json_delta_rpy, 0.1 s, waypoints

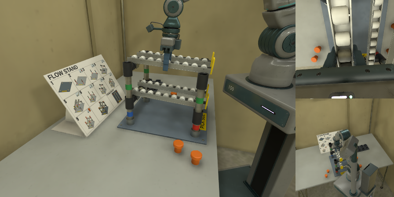R 451 -135 1029, 6 -3 -100, -49 -87 0, 34. Base. Camera 680 560 1227, -19 -88 -43, -98 21 0

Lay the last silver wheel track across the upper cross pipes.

{"arm": {"position": {"x": 0.0, "y": 0.0, "z": -4.1}, "rotation": {"roll": -0.1, "pitch": -0.2, "yaw": 0.2}, "grip": 0.45}, "base": {"forward": 0.6, "left": 0.0, "turn_left": 0.0}}
